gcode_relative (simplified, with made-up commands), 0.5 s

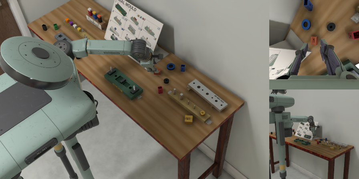R 735 104 83, 43 10 -90, -68 -62 -39, 39. Base. Camera -108 -880 1437, 37 53 -76, 75 -66 -9

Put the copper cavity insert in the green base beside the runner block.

G91 G1 X21.9 Y5.3 Z-18.2 A-3.6 B14.3 C-0.5 S39.1
